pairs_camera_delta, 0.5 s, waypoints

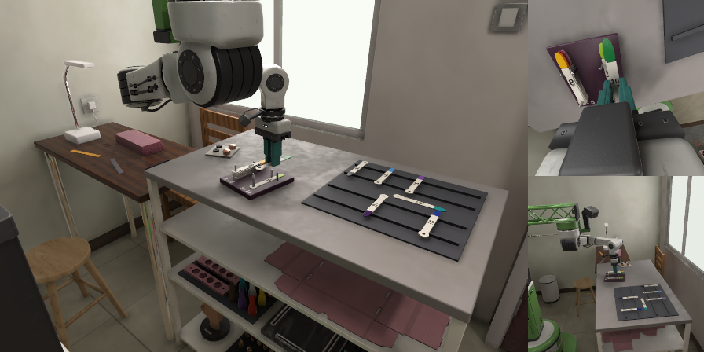R 25 -45 967, 2 90 44, 67 32 -68, 15. Base. Camera 1321, -1 -90 -44

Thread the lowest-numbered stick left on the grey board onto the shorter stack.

position x=-18 y=+9 z=+11 rotation rx=+0.0 ry=+0.2 rz=+0.7 grip=-5 | base forward=+0 left=+0 turn_left=+0.0
